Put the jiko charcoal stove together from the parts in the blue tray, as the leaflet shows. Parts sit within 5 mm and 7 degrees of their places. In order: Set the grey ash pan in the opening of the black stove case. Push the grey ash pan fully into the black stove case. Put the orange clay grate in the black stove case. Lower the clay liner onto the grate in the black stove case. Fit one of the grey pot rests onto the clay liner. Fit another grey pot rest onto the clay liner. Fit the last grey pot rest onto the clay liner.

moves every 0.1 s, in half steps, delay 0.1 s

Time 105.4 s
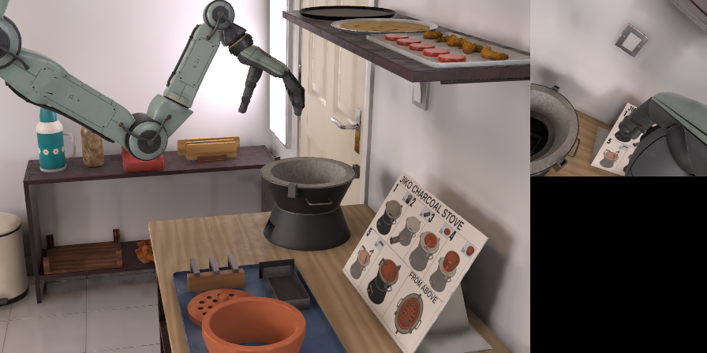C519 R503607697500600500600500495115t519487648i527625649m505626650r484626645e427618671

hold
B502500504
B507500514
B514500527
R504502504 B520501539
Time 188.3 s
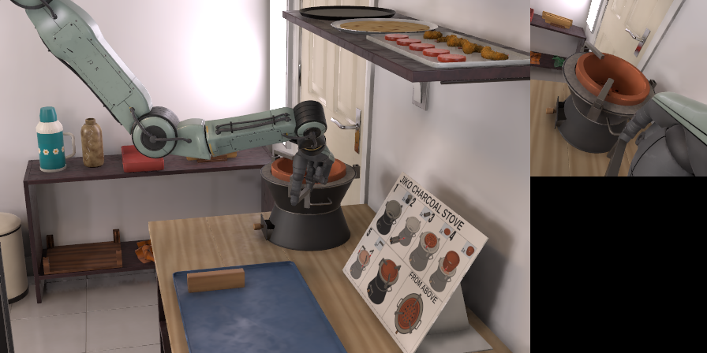C519 R526655680483598508546500589051t519508649i520604650m508554576r487552567e439608644

R567472564500538498500
R561474569500538498500
R558474575500538498500
R554478581500538498500t504538494
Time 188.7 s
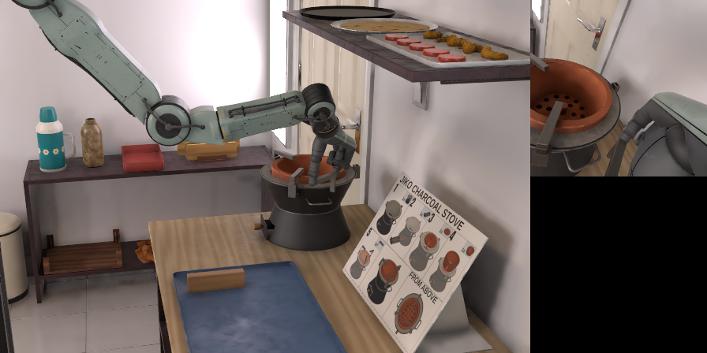C519 R540649695486598513569501572051t519508649i520604650m508554576r487552567e446603651

R549478586500538498500
R543480592500540498500
R538482595500538496500
R532484603500538496500
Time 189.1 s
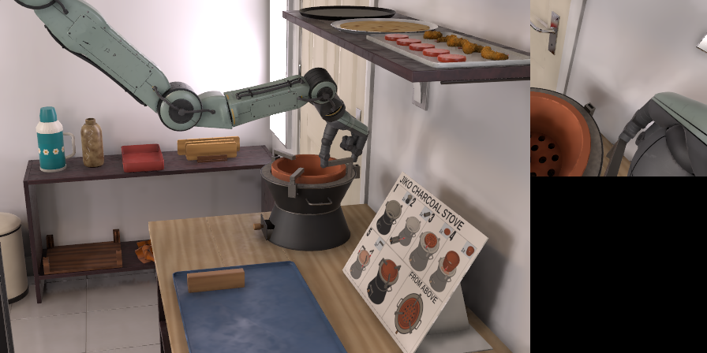C519 R551645714490598517587501549051t521508649i520604650m508554576r487552567e450597661

R526488606498536498500
R516496604498532498500
R510504595500530498500
R502514570500522498500
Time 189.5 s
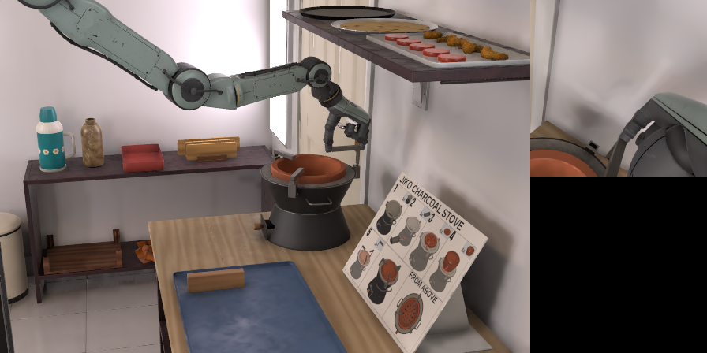C519 R556643736494598518597501525051t521508649i520604650m508554576r487552567e453589676

R499516542500514498500
R499512518
R500502504t501538494
R498500500500500498500
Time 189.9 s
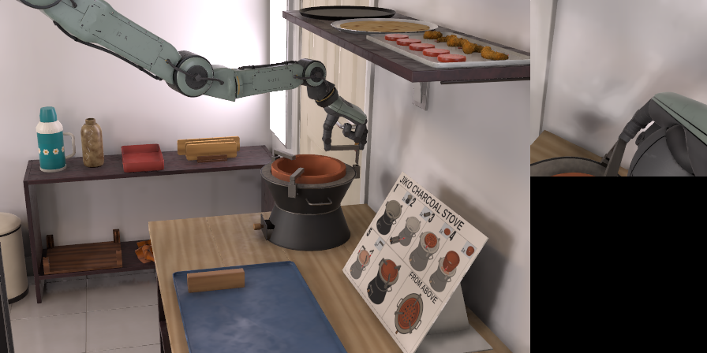C519 R557646745497598519599500516051t521508649i520604650m508554576r487552567e454583684

hold
hold
R500500500496500500500
R500502500
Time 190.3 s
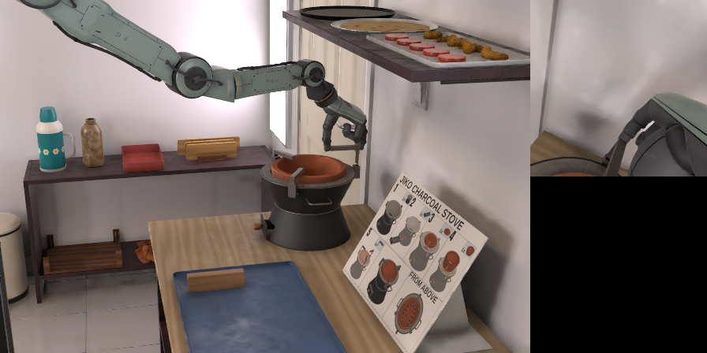C519 R557646745497598519599500516051t521508649i520604650m508554576r487552567e454584684

R500506500496500500500
R500510500
R500512500
R500510500
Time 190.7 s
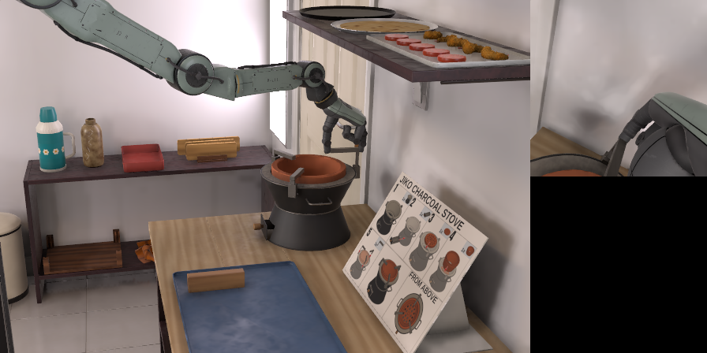C519 R557648745497599516599500516051t521508649i520604650m508554576r487552567e454582685

R500506498
hold
hold
hold
R498512500
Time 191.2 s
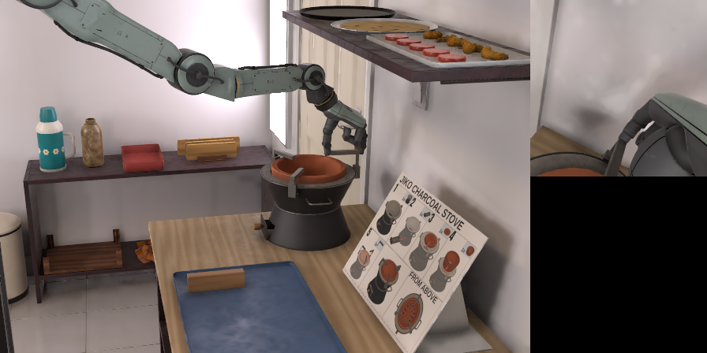C519 R557649745497599516599500516051t521508649i520604650m508554576r487552567e454582685

R500524500
R500526500
R500522500t501529497i503471497
R498514500t500510500i501490500
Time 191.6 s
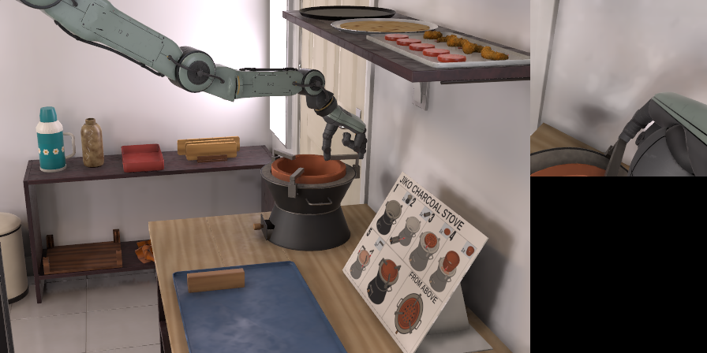C519 R557653745497599516599500516051t521508649i520604650m508554576r487552567e455580685

Rt500499500i500501500
hold
hold
Rt501500500i500500501
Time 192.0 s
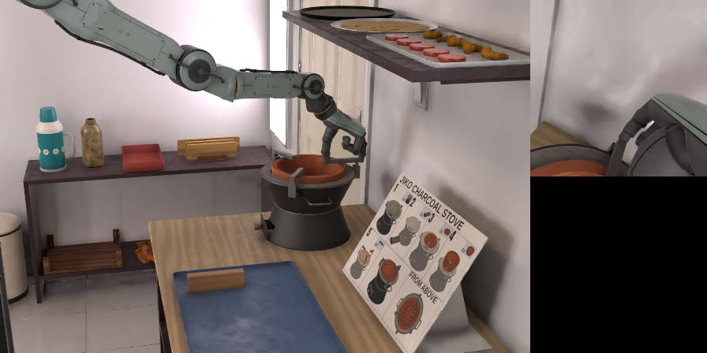C519 R557655745497599516599500516055t520506649i520607650m508554576r487552567e456580686

Rt500498500i500502500
Rt500492500i500507500m500499504r500498503
Rt499490499i500509499m500499508r500497507
Rt499494500i500506500m500498509r500497508
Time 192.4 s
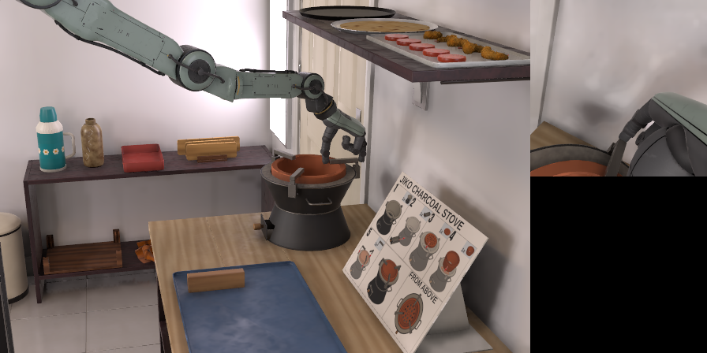C519 R557655745497599516599500516059t520503649i520609650m508553577r487552568e456580686

Rt499499500i500501500m500500507r500498507
Ri500498500m500500505r500499505
Rm500501504r500500504
Rt500501500
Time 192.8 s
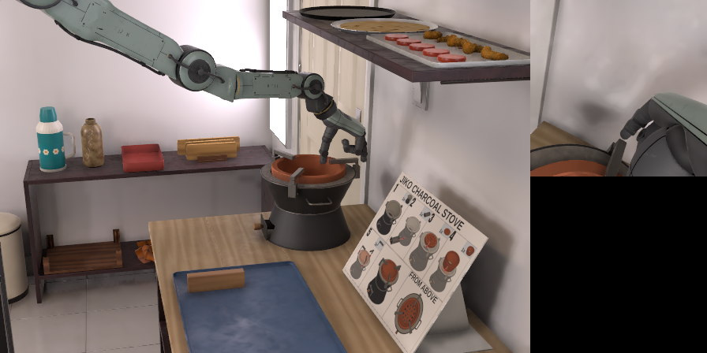C519 R557655745497599516599500516066t519497649i520614650m508552587r487548577e456580686

hold
R500496500
R500480500
R498462504i500501500
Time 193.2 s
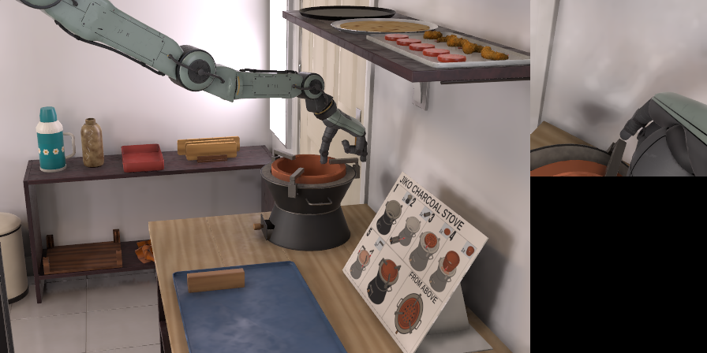C519 R557655745497599516599500516065t520498649i520613650m508553589r487548580e455580686

R490442521500500498500
R477432540500498494500t500499500
R464446553501498482500
R457466561504498472500
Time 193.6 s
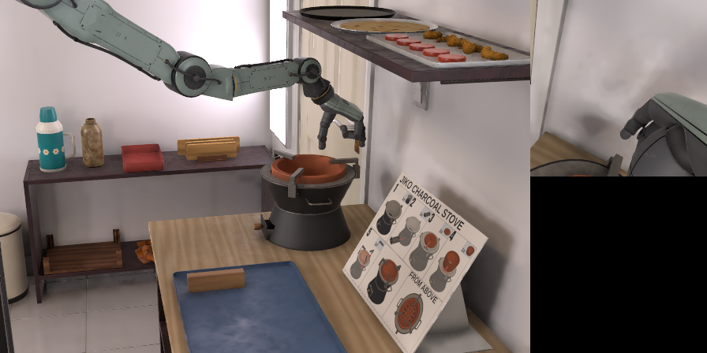C519 R554643749500599517599498516066t520498649i520614650m508553589r487548580e451584686

R443482556507496468500
R430490543509494467500i500501500
R430498502506492472500
R439498459504492480500
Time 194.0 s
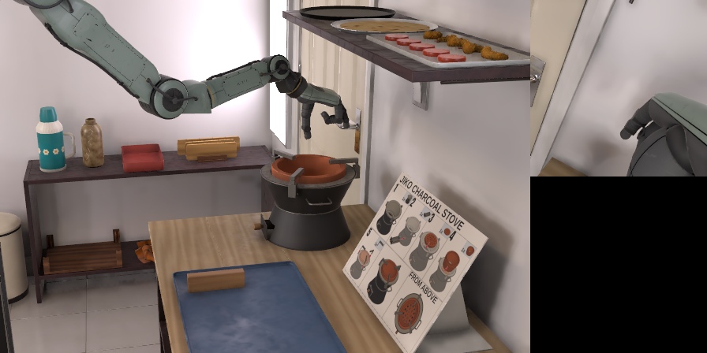C519 R543637761521595521595475518067t519498649i520615650m508553589r487548580e435600686

R447498432499490486500t500499500
R450496418497488492500
R447490413494490496500
R440482417494490496500
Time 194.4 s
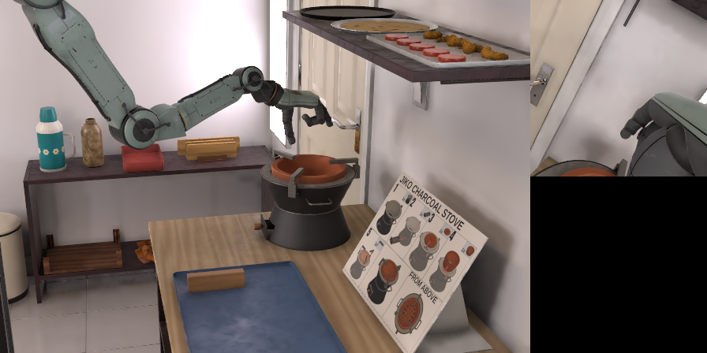C519 R531636748531592523590463525068t519497649i520616650m508553589r487548580e420614673

R434478424495490494500
R429476436497492492500
R434478451498494494500
R450482468500498498500
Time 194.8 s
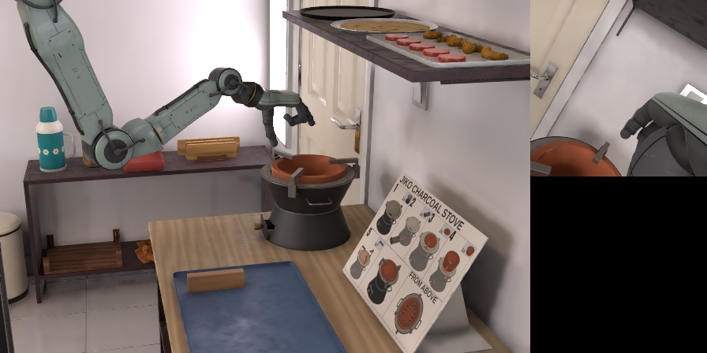C519 R517631731535591523586459532068t519496649i520616650m508553589r487548580e405622661

R471490484
R488498495
hold
hold
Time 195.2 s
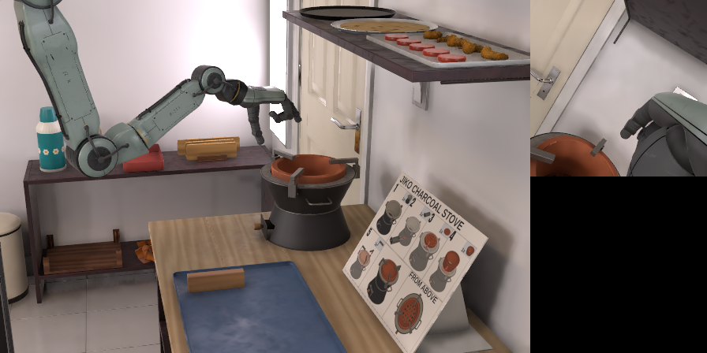C519 R510628727536590523585458532068t519496649i520616650m508553589r487548580e399624657

hold
hold
hold
hold
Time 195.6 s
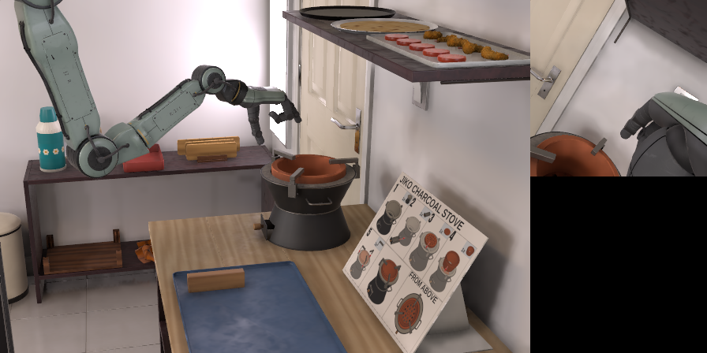C519 R510628727536591523585458533068t519496649i520616650m508553589r487548580e399624657

hold
hold
hold
hold
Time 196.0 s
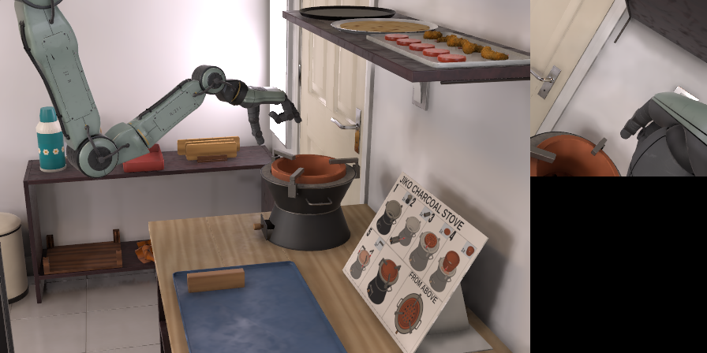C519 R510628727535591523585459533068t519496649i520616650m508553589r487548580e399624657

hold
hold
hold
hold
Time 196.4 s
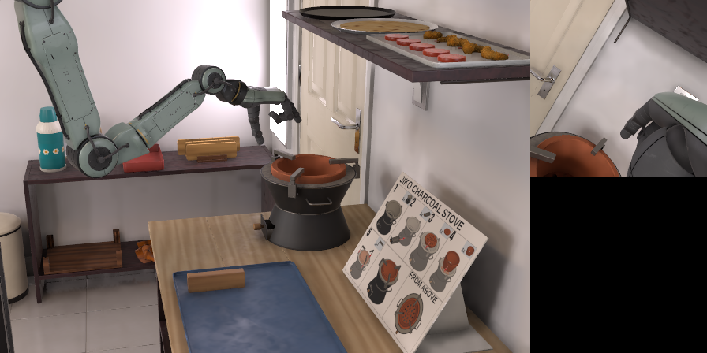C519 R510628727536591523585458533068t519496649i520616650m508553589r487548580e399624657

done
